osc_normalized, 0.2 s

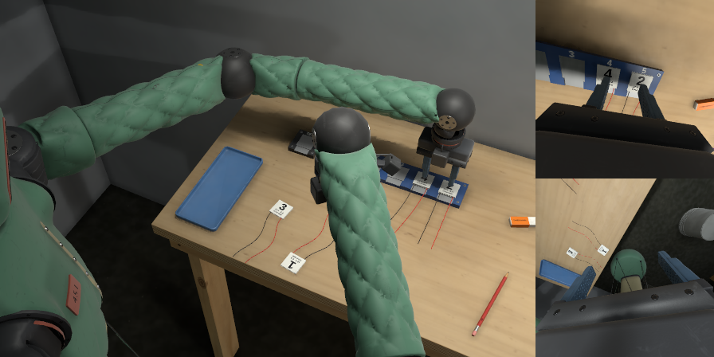R 635 -89 280, 0 0 -100, 0 -100 0, 110. L 967 113 44, 0 0 -100, 71 -71 0, 50. Camera 362 -728 1202, 15 63 -76, 95 -30 -6

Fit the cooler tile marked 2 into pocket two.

[0.005, -0.003, -0.003, 0.000, 0.000, 0.000, -1.00, 0.071, -0.069, -0.020, 0.000, 0.000, 0.000, 0.09]
